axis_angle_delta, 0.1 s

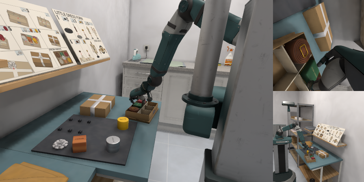R 408 506 62, 52 1 -85, -3 100 0, 29, tips 14 16 124, 14 77 125, 6 43 66. Base. Camera -500 186 439, 90 33 -30, 36 -93 6

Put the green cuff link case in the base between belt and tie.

position: 0.0 0.0 0.0; rotation: -0.02 0.72 -0.69 2.0; gripper: 1.5; thumb: 0.0 0.5 -0.1; index: 0.1 -0.5 -0.1; middle: 0.0 0.1 0.1
base: 0.0 0.0 0.0
